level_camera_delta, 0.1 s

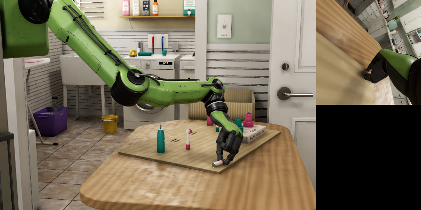R 190 408 1258, -30 91 -30, 70 0 -72, 0, tips 15 37 124, 15 60 126, 7 44 71, -10 40 63. Base. Camera 1292, 0 19 98, 100 1 0

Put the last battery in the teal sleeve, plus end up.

R500489504499500500500t502511497i503486495m500500498r500500498 B500500500
